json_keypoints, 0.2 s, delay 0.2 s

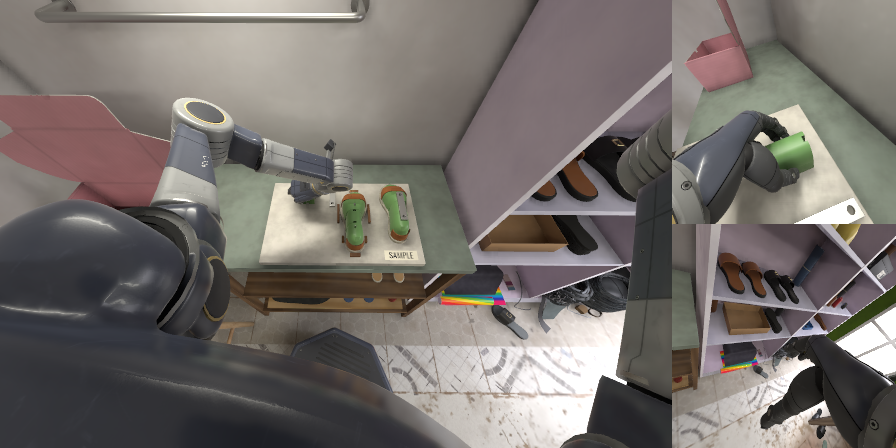R 283 -442 327, 9 4 -100, 92 -38 7, 96, tips 15 -12 123, 21 106 124, 4 106 125, -13 107 122, -28 104 102. L 523 323 53, 39 16 -91, 38 -93 0, 41, tips 15 -17 124, 24 -73 125, 6 -73 125, -10 -42 57, -22 -42 51. Base. Head 23 57. Camera 98 28 648, 49 21 -84, 40 -92 0
{"right": {"points": [271.8, -446.9, 446.9, 229.3, -419.7, 323.6, 336.1, -464.1, 331.4], "thumb": [14.9, -12.0, 123.1], "index": [21.1, 105.6, 124.2], "middle": [3.9, 106.3, 125.3], "ring": [-12.5, 106.7, 121.6], "little": [-28.1, 104.4, 102.2]}, "left": {"points": [477.0, 303.6, 162.5, 534.8, 294.6, 53.4, 511.7, 350.7, 53.5], "thumb": [15.2, -16.9, 124.4], "index": [23.8, -72.6, 125.3], "middle": [5.8, -72.7, 125.2], "ring": [-10.0, -41.6, 56.7], "little": [-21.6, -41.6, 51.4]}, "base": [0.0, 0.0, 0.000], "head": [0.407, 1.003]}

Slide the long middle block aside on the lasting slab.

{"right": {"points": [271.6, -446.7, 447.0, 229.1, -419.5, 323.6, 336.0, -463.9, 331.6]}, "left": {"points": [477.1, 303.3, 161.9, 536.1, 291.2, 52.8, 510.6, 353.4, 52.8], "thumb": [15.1, -13.3, 124.5], "index": [24.2, -76.3, 125.2], "middle": [6.0, -76.3, 125.4], "ring": [-9.1, -40.6, 57.7], "little": [-21.1, -40.9, 51.9]}, "base": [-0.2, 0.1, 0.000], "head": [0.406, 1.002]}
